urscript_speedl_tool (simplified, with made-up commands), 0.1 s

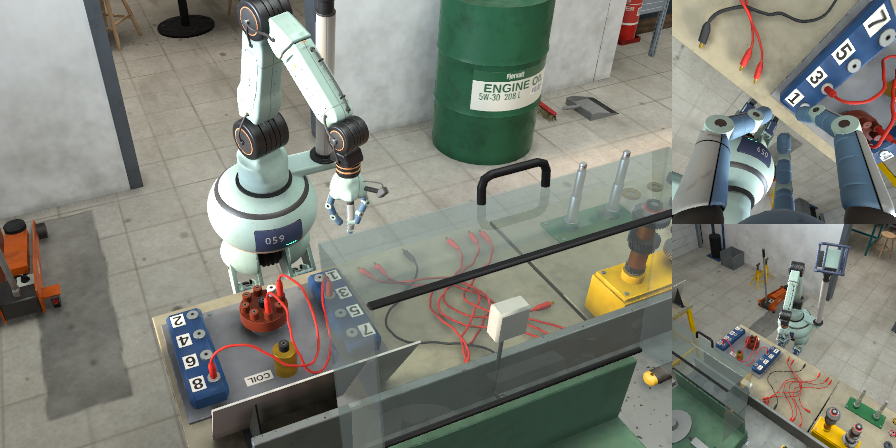R 3 1053 1394, -1 100 -1, -81 -1 -59, 32, tips 0 -24 147, 21 12 147, -21 12 147. Base. Camera 1280, -2 60 80, 100 3 0

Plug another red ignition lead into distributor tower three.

speedl(in_tool([-0.027, -0.142, 0.234, 0.01, 0.00, -0.16]), a=5)
rq_move(197)
set_thumb([0.000, 0.000, 0.000])
set_index([0.000, 0.000, 0.000])
set_middle([0.000, 0.000, 0.000])
set_base([0.000, 0.000, 0.00])
